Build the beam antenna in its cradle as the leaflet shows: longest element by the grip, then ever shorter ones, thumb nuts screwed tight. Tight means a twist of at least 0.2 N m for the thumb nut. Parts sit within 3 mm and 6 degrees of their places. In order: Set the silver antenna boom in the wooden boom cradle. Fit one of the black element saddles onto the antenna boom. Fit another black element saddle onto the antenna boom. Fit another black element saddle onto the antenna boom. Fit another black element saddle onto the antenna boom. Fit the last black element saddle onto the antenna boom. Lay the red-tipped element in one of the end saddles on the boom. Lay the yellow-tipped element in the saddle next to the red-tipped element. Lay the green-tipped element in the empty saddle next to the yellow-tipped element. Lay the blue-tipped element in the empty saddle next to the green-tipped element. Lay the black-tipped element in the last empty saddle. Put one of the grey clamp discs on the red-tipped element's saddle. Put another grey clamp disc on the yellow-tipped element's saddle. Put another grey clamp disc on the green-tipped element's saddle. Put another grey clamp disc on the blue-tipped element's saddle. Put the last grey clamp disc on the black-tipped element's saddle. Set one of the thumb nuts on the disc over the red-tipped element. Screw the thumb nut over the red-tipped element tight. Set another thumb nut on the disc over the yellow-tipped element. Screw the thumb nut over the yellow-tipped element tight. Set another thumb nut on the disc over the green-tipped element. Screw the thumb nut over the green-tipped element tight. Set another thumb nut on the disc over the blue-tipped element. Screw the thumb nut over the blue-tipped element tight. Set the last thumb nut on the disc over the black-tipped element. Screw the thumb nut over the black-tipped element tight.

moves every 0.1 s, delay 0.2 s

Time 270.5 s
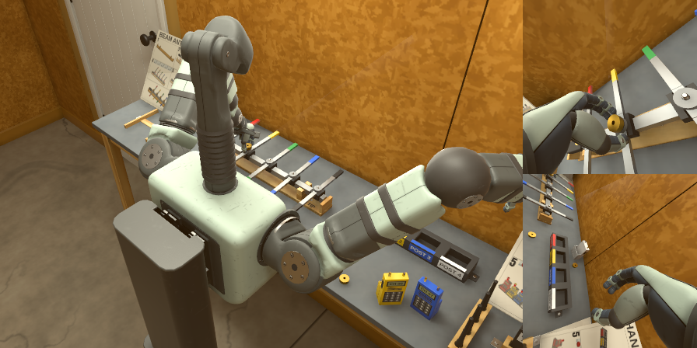C540 R631679438500600500505500600035t512515604i520563605m506563605r491534555e571613383 L486735567500600499482499402033t512483604i520438605m505438605r492467555e470623514

Lt500495500i500503500m500505500
Lt501492498i499504499m500504499
Lt503479493i498511497m500510496r500499498
L498500500499513501500t504469485i498517494m499515492r500500497
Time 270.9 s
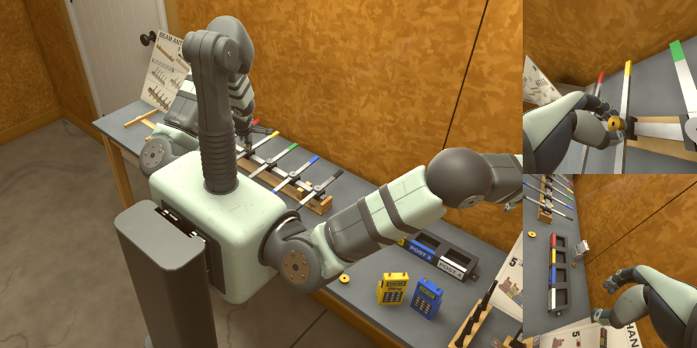C540 R631679438500600500505500600035t512515604i520563605m506563605r491534555e571613382 L486734567500600500501500400022t512478605i520444606m505443606r492467555e473624513

L497501501499530501500t504469486i498517494
L497501502499538499500i498518493m500515493r500500498
L498500501499540499500t501478491i498515495m501510497r500500498
L499500501500529499500t500475490i497517495r500500498
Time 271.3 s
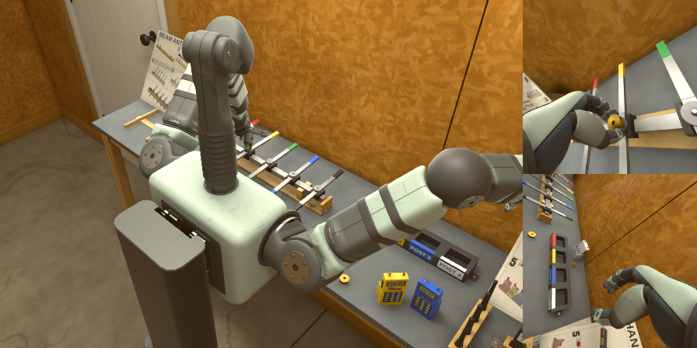C540 R631679438500600500505500600035t512515604i520563605m506563605r491534555e571613382 L485735567499600499464499407017t515475604i521444605m504447604r492466552e464623517

Lt500471487i497518494m499511496r500500498
L500500499500503500500t500469486i497519493m499511495r500500498
Lt499469486r500500498
Lr500499498
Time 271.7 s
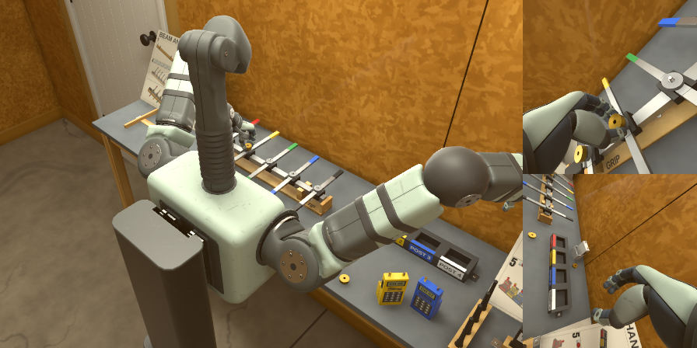C540 R631679438500600500505500600035t512515604i520563605m506563605r491534555e571613383 L485735568500600499442499419017t516475604i520444606m505448604r492466550e458624519

hold
L499500500500508500500
L499500500500518500500
L499500500500524500500t499469485r499499499
